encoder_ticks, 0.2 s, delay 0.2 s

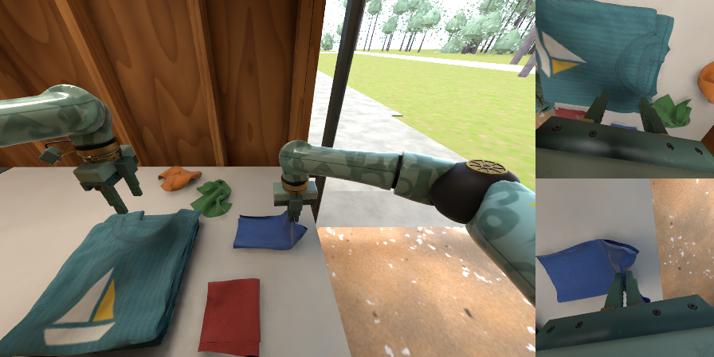R joints 101 15 -98 75 119 -101 -89, 576 -77 897, 5 -6 -100, 0 -100 6, 7. L joints 127 54 -115 93 138 -105 -21, 527 335 1010, 1 1 -100, 100 0 1, 52. Torso joints 268. Base. Head 0 36. Camera 183 0 1319, 81 0 -58, 0 -100 0
3193,2221,933,2896,3407,900,1035,7,3495,2662,745,3109,3614,855,1804,52,268,0,0,2048,2048,2452

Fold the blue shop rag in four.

3221,2134,916,2850,3418,861,1088,7,3495,2662,745,3110,3614,855,1804,52,268,0,0,2048,2048,2452
